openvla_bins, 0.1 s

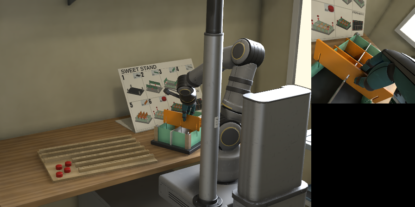R 124 61 1890, -20 88 44, 56 -27 78, 0, tips 13 32 104, 18 44 105, 3 44 105. Base. Camera 1597, 0 -95 -30

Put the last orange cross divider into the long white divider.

128 131 129 128 128 128 0 127 128 128 128 128 128 128 128 128 128 128 128
